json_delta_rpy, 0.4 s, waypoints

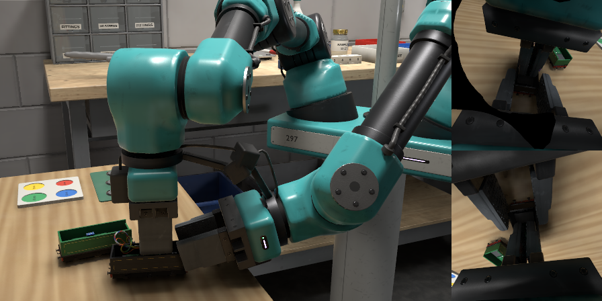R 834 -3 45, 1 0 -100, 75 67 1, 5. L 808 27 37, 65 -71 -26, -74 -68 0, 34. Camera 1228 369 329, -79 -54 -30, -56 83 0

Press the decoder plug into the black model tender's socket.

{"right": {"position": {"x": -0.8, "y": -0.7, "z": -9.2}, "rotation": {"roll": -0.2, "pitch": 0.5, "yaw": 0.5}, "grip": 0.00}, "left": {"position": {"x": 0.0, "y": 0.1, "z": -0.6}, "rotation": {"roll": -0.3, "pitch": 0.5, "yaw": 0.1}, "grip": 0.30}}
